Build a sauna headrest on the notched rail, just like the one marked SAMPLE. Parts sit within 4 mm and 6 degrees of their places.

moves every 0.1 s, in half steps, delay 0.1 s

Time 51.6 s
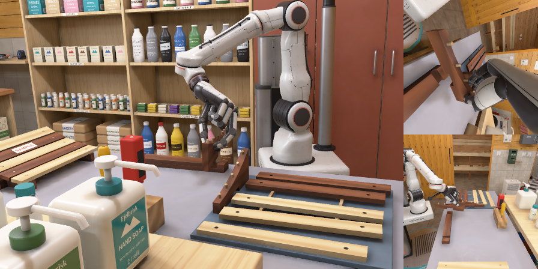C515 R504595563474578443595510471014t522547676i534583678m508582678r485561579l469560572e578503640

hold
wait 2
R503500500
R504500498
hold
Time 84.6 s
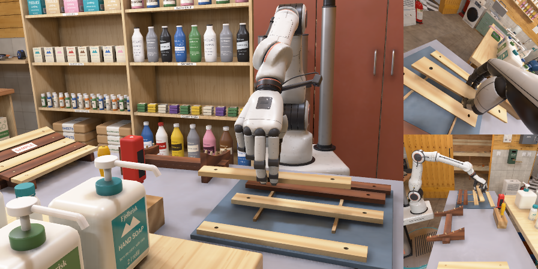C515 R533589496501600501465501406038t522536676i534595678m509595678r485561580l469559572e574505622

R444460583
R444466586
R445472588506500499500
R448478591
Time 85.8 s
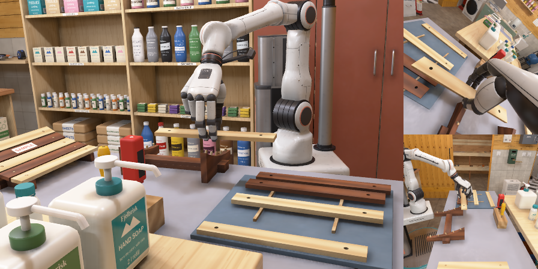C515 R503582554503600505466506406038t522536676i534595678m509595678r485561580l469559572e588503646

R463522597
R464524596506500499500
R465528598507500500500
R468532598
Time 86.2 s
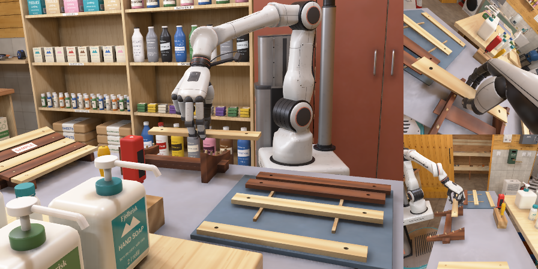C515 R495588577504600508465508407038t522536676i533595678m509595678r485561580l469559572e592504646

R469534596506500499500
R469536596507500498500
R470538595
R474540590506500499500
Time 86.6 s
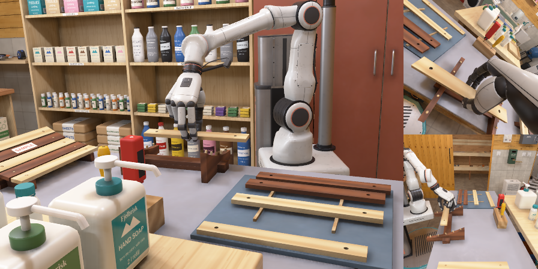C515 R488596598505599509465510407038t522536676i533595678m509595678r485561580l469559572e591504643

R477536582506500499500
R484528563
R489520542506500499500
R495510521
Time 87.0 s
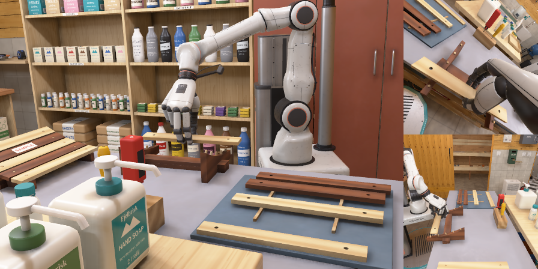C515 R485601610505599511465512407038t522536676i533595678m509595678r485561580l469559572e587503641

hold
hold
hold
hold
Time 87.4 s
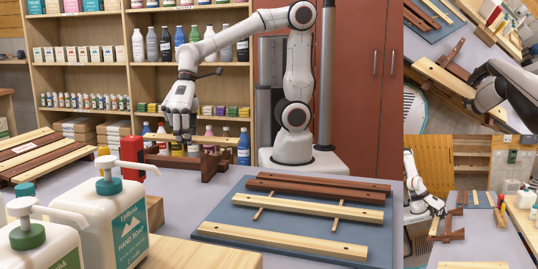C515 R485601610505599512465513407038t522536676i533595678m509595678r485561580l469559572e586503641

hold
R501500498
hold
R501500498
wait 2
R495508514
R491518526500498500500
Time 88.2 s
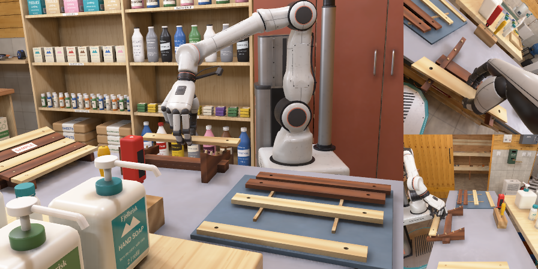C515 R484602611505599512465513407038t522536676i534595678m509595678r485561580l469559572e586503641

R493522527
R496522522
R499516514
R502510507
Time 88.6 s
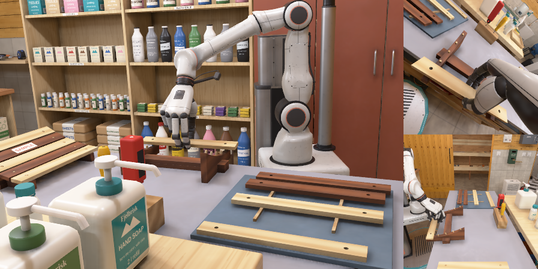C515 R483607616505599512466513407038t522536676i534595678m509595678r485561580l469559572e582503641

R503504502
R502502501
R500502500
R500504500499500502500
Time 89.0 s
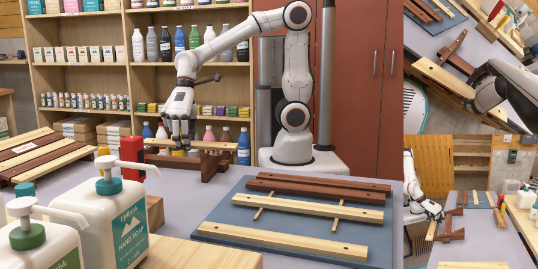C515 R483608617505599512466513407038t522536676i534595678m509595678r485561580l469559572e582503641

R502504501492500504500
R504502505484500505500
R504502505481500506500
R504504505482500507500
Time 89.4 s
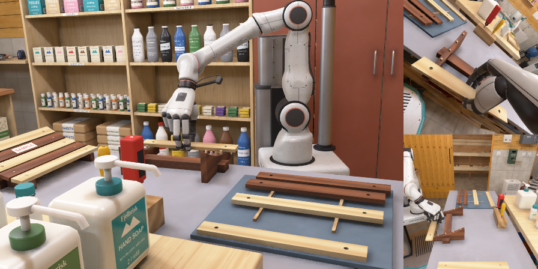C515 R483609617501600500466500406038t522536676i533595678m509595678r485561580l469559572e583503641

R502506504486500505500
R502504504490500503500
R503506502492500501500
R502506501492500501500
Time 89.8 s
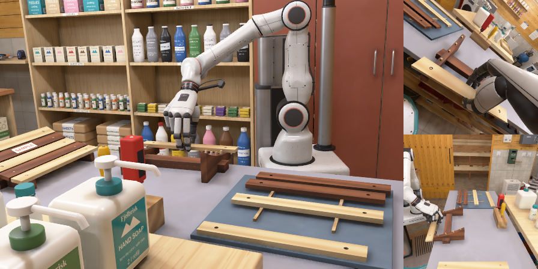C515 R484610617498600492466491406038t522536676i533595678m509595678r485561580l469559572e582503641

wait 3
Rt501515497i499493499m500493498
Rt500501500i500500501m500499500
Rt500499500i500501500m500501500
Rt500499500i500501500m500501500
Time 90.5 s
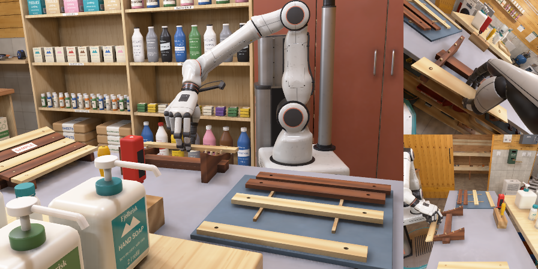C515 R483610617498599490466490407041t522534677i534597679m509597678r485561580l469559572e582503641

Rt500499499i500502499m500502499
Rt500499500m500502500
Rt500499500
hold
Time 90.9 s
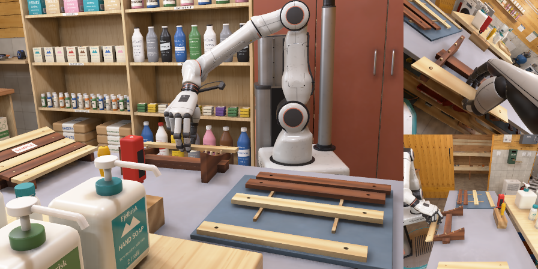C515 R483611617498600490466490407045t521533676i534599678m509599678r485561580l469559572e581503641

Ri500501500m500501500r500497504l501498504
Rr501496505l500498504
Rr501498509l500498508
Ri500501500r501499507l500499506
Rr500500506l501500504
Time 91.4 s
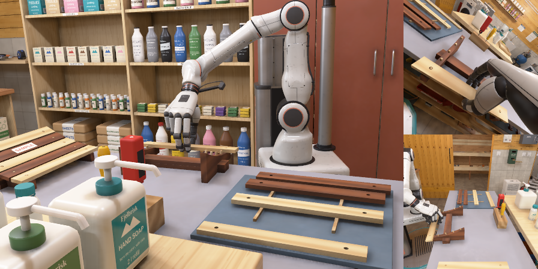C515 R483611617498600491466490407046t521532676i534599678m509600678r486558588l469556579e581503641

R503490500t500499500i500501500m500501500l501500502
R504470498r499500503l501500502
R512450484502498504500l500500502
R527438460504492508500l500499502
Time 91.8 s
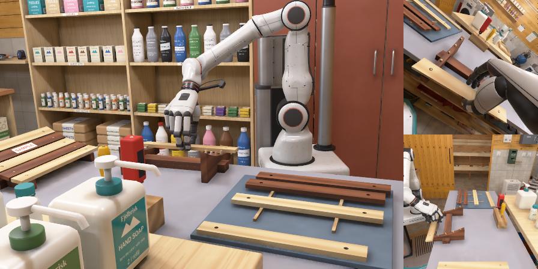C515 R484606617497600491466490407047t521532676i534600678m509601678r486557593l470556583e586503640

R539442437506488509500
R545450419511488506500l501499501
R547460413514492501500
R546466410512496497500
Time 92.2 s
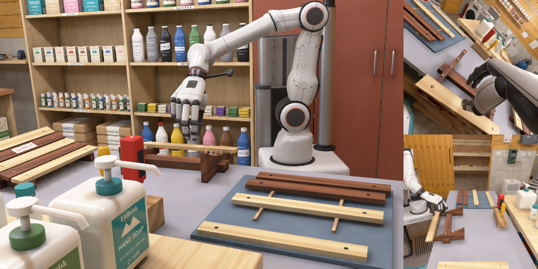C515 R493594601493600500474498403048t521532676i534601678m509601678r486557594l470555585e601505643

R550472405512498497500
R552480406510500497500
R556484407508504499500
R558490411506504499500
